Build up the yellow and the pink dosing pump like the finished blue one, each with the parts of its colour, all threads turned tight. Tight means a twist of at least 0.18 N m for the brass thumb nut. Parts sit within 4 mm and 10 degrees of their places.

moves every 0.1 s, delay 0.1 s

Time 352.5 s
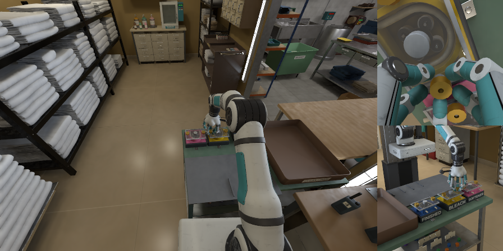C545 R539681427500600500412500452030t500476646i522493646m514519647r486518646l478492646e544571336

R501499499501449500500
R501499499501449500500m499499500l500501500
R501499499500457500500t500504500i497501500m497496500r502497500l503502500
R501499499500468500500r503497500
R501499499500490500500t500504500i496501500m497495499r503497500l504501500
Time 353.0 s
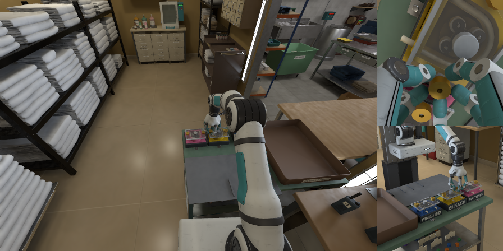C545 R539681427500600500478500403025t500479646i520493646m512516647r487517647l480494646e544571336

R501499499500515500500t500504500i496501500m497495500r500501500l504501500
R501499499500534500500t500504500i496501500m500499500r500501500l499500500
R501499499500546500500i496502500
R501499499500551500500t500499500i496502500
R500499499500551500500t500503498i498501498m495495497r502496498l505501498
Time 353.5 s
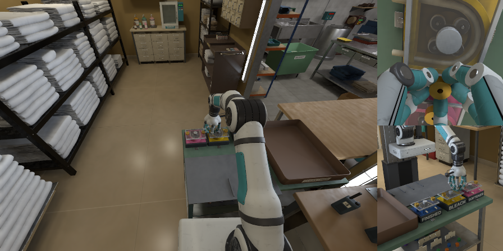C545 R539681427500600500424500435023t500482647i516495647m513515648r488518647l480494647e544571336

R500499499500551500500t500506497i494502496m491491495r505492496l509503496
R500499499500552500500t500509495i489504493m489488492r507489493l513504494
R500499500501552500500t500509496
R500499500501551500500
R501498500500551500500r506491495l510504495
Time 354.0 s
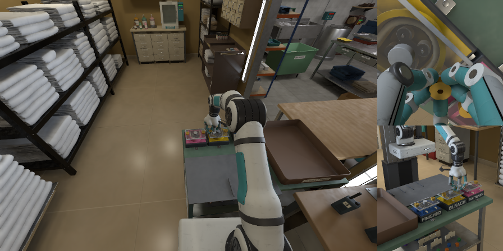C545 R539681426500600500404500528020t500483646i515495646m513513647r489516646l483494646e544571336

R501499501500552501500m489490493
R501499501501552500500
R501498501500552500500
R502499501500552500500
R502499501501551500500
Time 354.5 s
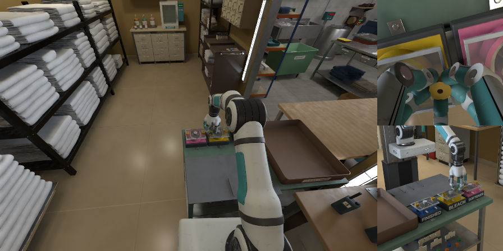C545 R539681426500600499472501596020t500483647i515494646m513512647r489516646l483494646e544571337

R502499501501551500500
R502499501500552500500
R503499500500552500500
R503499500500552500500t500509495m488491492
R503499500500552500500
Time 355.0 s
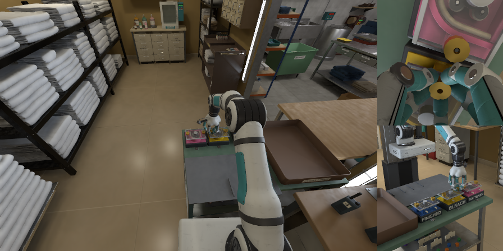C545 R539681427499600499565501576020t500483647i515494646m513512647r489516646l483494646e544571336

R503499500500551500500
R503499499500551499500
R503499499500552499500i491505495m488491493l511504494
R503499499500552500500
R503499498500552500500
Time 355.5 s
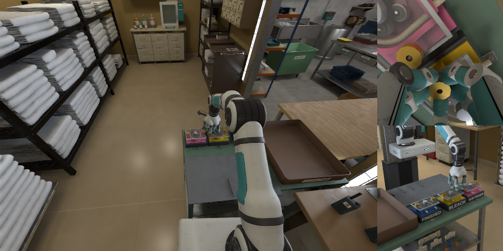C545 R539681427499600500599501488020t500483646i515495646m512513647r489516646l483494646e544571336

R503499498500551500500
R503499498500551500500
R503499498500552499500
R502499498500546499500t500505498i496502498m494495497r503496498l506502497
R502499498500536500500t500501500i501500500m501500500r501500500l501500500
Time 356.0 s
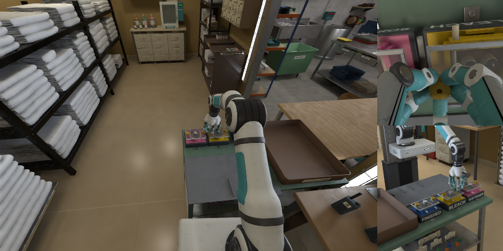C545 R539681427500600500554500416020t500483646i515495646m512513647r488516646l483493646e544571336

R502499498500524500500t500499500r500501500l499500500
Rm500501500
R501500498500502500500t500499499i501500499r499501499l500500499
Rm500502499l499500499
Rt500497500i504499500m502504500r498503500l497499500
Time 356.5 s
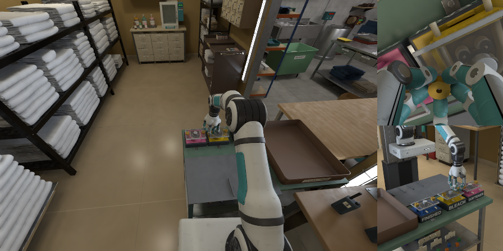C545 R539682427500600500527500404024t500480647i517494645m514514647r488518646l481493646e544571336

Rt500497500m502504500r498502501l496499500
R501498499500493500500m502502500r499500500l498499500
R501498499500482500500m501502499r500499500l499500500
R501499500500469500500i502500501m499502500
R501499499500458500500
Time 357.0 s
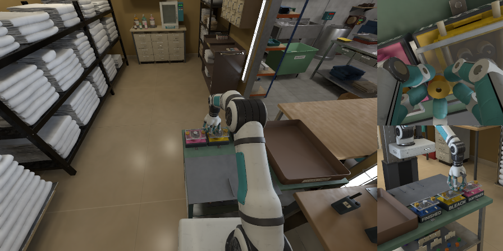C545 R539681427500600500545500411030t500477647i520493646m515517646r486519646l478492646e544571336

R501499499500451500500m499501500
R501498499500449501500r500501501l500501501
R500499499500448501500
R501499499500448500500
R501499499500449500500
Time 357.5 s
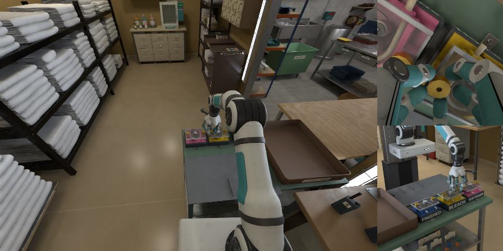C545 R539681427500600500600500495031t500477647i522493647m514519646r486519647l477493647e544571336

R501499499500449500500
R501499499501448500500
R501499499500448501500
R501498499500449500500
R501499499500449500500
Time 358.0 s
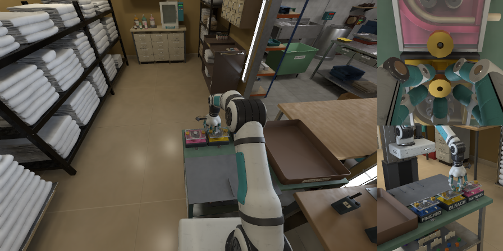C545 R539681427500600500559500580031t500477647i522493647m514519646r486519647l478493647e544571336

R500499499500448500500
R501499499500448500500
R501499499500449500500
R501499499500449501500
R501499499500448501500
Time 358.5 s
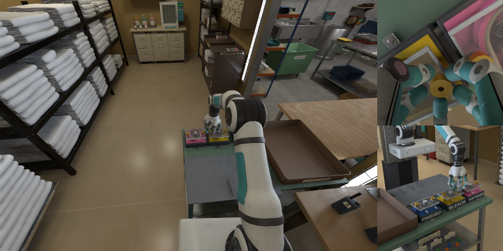C545 R539681427500600500465500594031t500477647i522493647m514519646r486519647l478493647e544571336

R501499499500448500500
R501499499501449500500
R501499499501449500500
R501499499500448500500
R500499499500448500500
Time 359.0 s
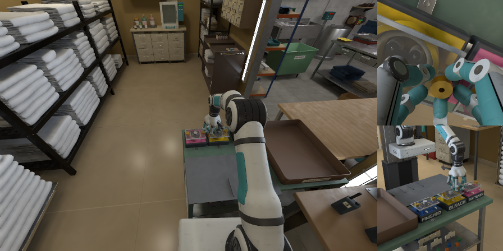C545 R539681427500600500402500522031t500477647i522493647m514519646r486519647l478493647e544571336

R501499499500449500500
R501498499500449500500
R501499499500449500500
R501499498501448500500
R501499498501448500500
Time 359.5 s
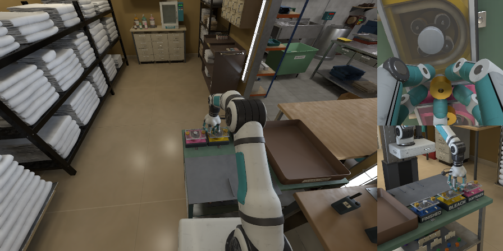C545 R539681426500600500428500430031t500477647i522493647m514519646r486519647l478493647e544571336

R501499499500452500500t500503500i498501500m498499500r502497500l503501500
R501499500500461500500t500505500i495501500m497496500r503495500l506502500
R501499499500476501500t500505500r503495500
R501499499500500501500t500505500i495502500m497496500r504495499l506502499
R501499499500523500500t500505500i495502500m497496500r501499499l501501499
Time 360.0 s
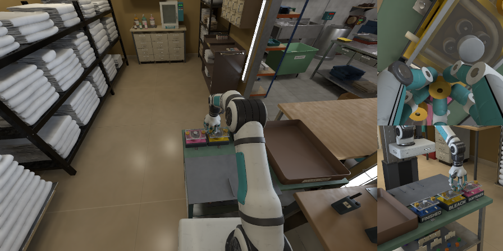C545 R539681427499600500474500403022t500482647i518494647m512516647r488516648l481494648e544571336

R501499499500539500500t500502499i497501499m498498499r503496498l504502498
R501499499500548500500t500505497i493502496m495495496r505491496l509503496
R501500499500551500500t500508495i489504493m492491493r508487493l514504493
R501499499500552500500t500509495i488504493m491490493r508486492l514504493
R501499499500552500500i488504493m491490493
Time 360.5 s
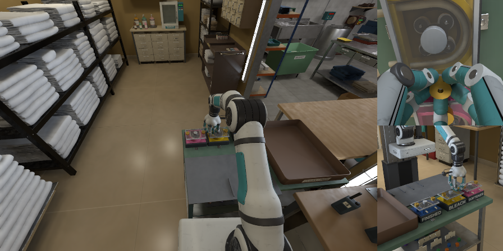C545 R539681427500600500409500459020t500483647i516495647m512515647r490516648l483494647e544571336

R501499499500552500500
R501499499500551500500
R501499500500551500500
R501499500500552500500
R501499500500552500500
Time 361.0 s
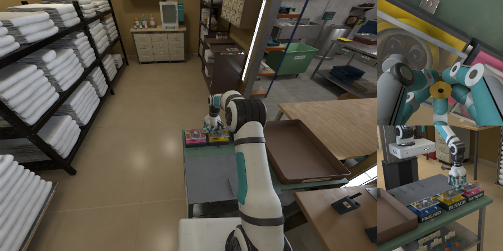C545 R539681427500600500416500554019t500483647i517495647m512514647r490515647l484494647e544571336

R501499500500552500500
R501499500500552500500m490492493l511505494
R502499500500551500500
R502499500500551500500
R502499500500552500500
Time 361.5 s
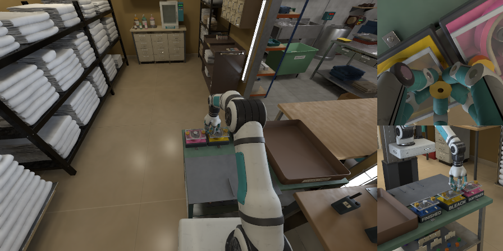C545 R539682427500600500498500600019t500483647i517494647m512514646r490515647l484494647e544571337

R502499500500552500500
R502499500501552500500
R502499500501551500500
R502499500500551500500m489493494r506488493
R502499500500552500500
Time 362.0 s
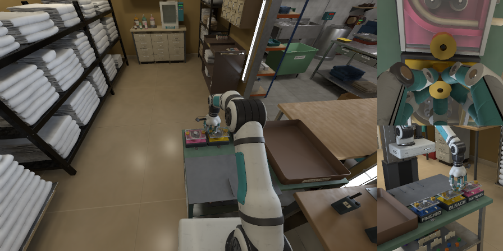C545 R539682427500600500583500556019t500483647i517494647m511514646r490515647l483493647e544571337

R503499499500552500500
R503499499501552500500
R502499499501552500500
R502499499500551500500
R502499499500551500500
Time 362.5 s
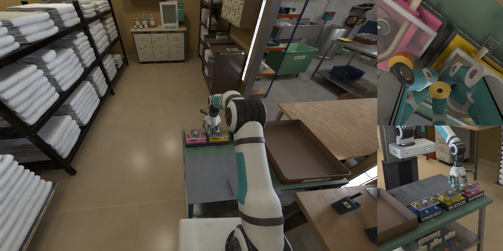C545 R539682427500600500592500461019t500483647i516495646m511514646r489514647l483493647e544571336

R502499499500552500500
R502499498500551500500t500507496i490503494m493494495r506491494l510506494
R502499498500542500500t500503498i496501498m497497498r503496498l504502498
R502499498500531500500t500499500i501500500m500501500r500500501l500499500
R502499499500518500500r499500500
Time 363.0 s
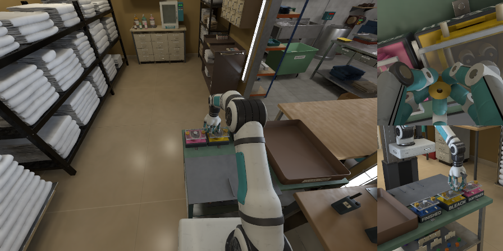C545 R539682427499600500533500405021t500482647i517494647m511515646r488515648l482493647e544571336

R501499499t500499500i501500500m500501500r499500500l499500500
Ri501500500m500501500r499501499
Rt500498500i503499500m502502500r499502500l498500500
R501499499500500500500t500495500i504499500m503504500r497504499l495499499
Rr499503499l496500499
R501499499500493500500t500498500m501502500l498500499
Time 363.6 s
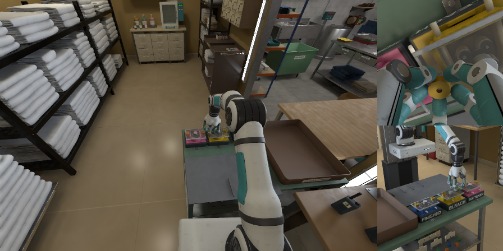C545 R539682427499600500527500404029t500477647i520493647m513518646r486518647l479492647e544571336

R501499499500481500500l500501500
R501499499500468500500
R501499499500456500500
R500499499501450500500
R500499498501449500500
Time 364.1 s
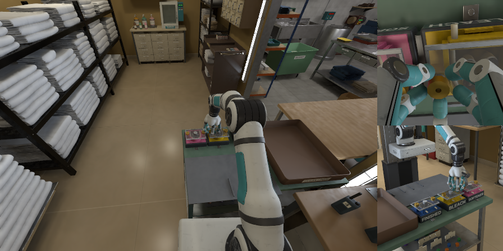C545 R539682427500600500575500433031t500476647i522493647m514519646r486519647l478492647e544571336

R501499499500449500500
R501499499500449500500
R501499499500448500500
R501498499500448500500
R501499499500449500500
